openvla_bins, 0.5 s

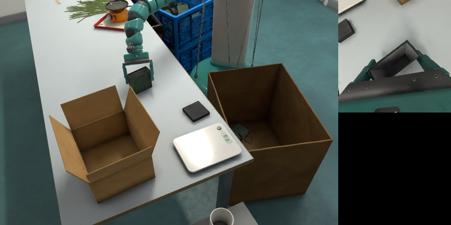R -134 -149 1354, 14 99 10, -99 14 -5, 106. Camera 1667, -6 -70 -71

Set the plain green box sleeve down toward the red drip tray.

126 127 129 132 170 171 239
